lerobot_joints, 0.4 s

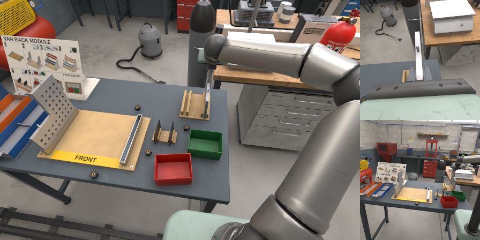R joints 37 52 81 100 -99 56 -105, 692 122 243, 72 0 -69, 0 -100 0, 12. Torso joints 588. Base. Camera 8 161 681, 62 9 -78, 14 -99 0
{"j1.pos": 37.3, "j2.pos": 51.7, "j3.pos": 81.2, "j4.pos": 100.1, "j5.pos": -98.7, "j6.pos": 56.3, "j7.pos": -105.1, "grip.pos": 11, "t1.pos": 587.9, "forward.pos": 0.0, "left.pos": 0.0, "turn_left.pos": 0.0}

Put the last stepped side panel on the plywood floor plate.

{"j1.pos": 37.3, "j2.pos": 45.6, "j3.pos": 85.8, "j4.pos": 104.2, "j5.pos": -94.1, "j6.pos": 59.7, "j7.pos": -101.2, "grip.pos": 0, "t1.pos": 587.6, "forward.pos": 0.0, "left.pos": 0.1, "turn_left.pos": 0.0}
